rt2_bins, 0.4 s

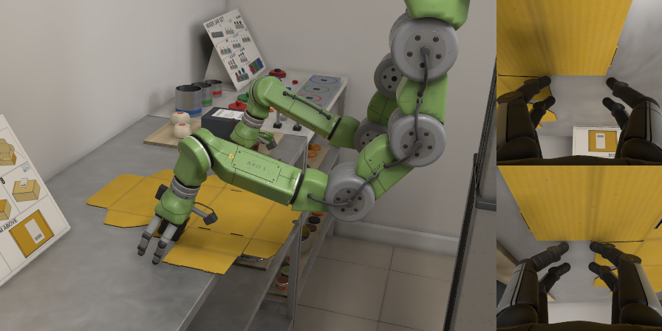R 570 -206 23, 38 0 -92, 2 100 1, 30, tips 19 -23 146, 18 24 147, -18 23 146, -18 -23 146. L 576 252 21, 39 -1 -92, 0 100 0, 83, tips 18 48 146, 18 -51 146, -18 -48 147, -18 48 147. Base. Camera 47 1337 720, 27 -88 -39, -95 -30 3

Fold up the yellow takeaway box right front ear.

0 121 126 144 141 141 131 200 128 128 128 128 128 128 128 128 128 128 128 128 125 120 144 131 137 111 91 128 128 128 128 129 128 128 128 128 128 128 128 128 128 128
